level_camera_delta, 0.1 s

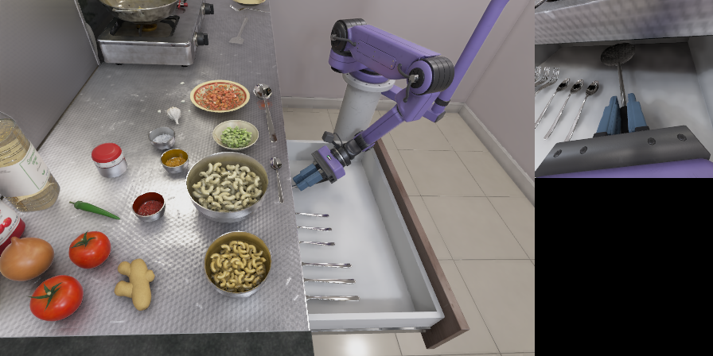R 135 634 576, -80 50 -33, -38 1 93, 17. Camera 669, 5 73 68, 100 -6 0

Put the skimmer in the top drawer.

R488510502500501500483
